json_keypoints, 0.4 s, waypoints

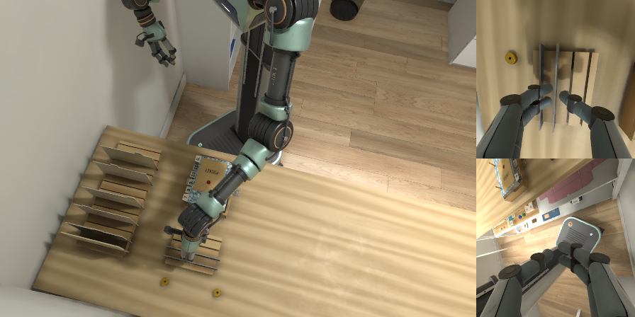R 228 -137 179, -11 53 -84, 38 -76 -52, 7, tips 0 -12 145, 12 12 147, -12 12 146. L 530 448 66, 16 2 -99, -76 -64 -14, 10, tips 0 14 145, 12 -13 147, -12 -13 147. Base. Camera 594 693 1245, -29 -32 -90, -81 59 5
{"right": {"points": [241.3, -200.4, 280.6, 223.2, -126.9, 186.5, 233.7, -147.6, 172.2], "thumb": [0.0, -12.4, 145.2], "index": [11.5, 11.9, 146.7], "middle": [-11.5, 12.1, 146.4]}, "left": {"points": [510.6, 445.6, 184.4, 518.9, 438.6, 64.0, 541.6, 457.8, 68.2], "thumb": [0.0, 14.3, 145.1], "index": [11.5, -12.5, 146.5], "middle": [-11.5, -13.1, 146.5]}, "base": [0.0, 0.0, 0.000]}

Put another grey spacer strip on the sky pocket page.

{"right": {"points": [241.1, -200.3, 280.6, 223.1, -126.8, 186.5, 233.5, -147.5, 172.3], "thumb": [0.0, -12.7, 145.3], "index": [11.5, 11.2, 146.6], "middle": [-11.5, 11.4, 147.1]}, "left": {"points": [513.8, 449.7, 157.2, 522.8, 443.3, 36.8, 544.1, 461.3, 40.8], "thumb": [0.0, 12.8, 145.1], "index": [11.5, -10.5, 146.6], "middle": [-11.5, -11.1, 146.5]}}
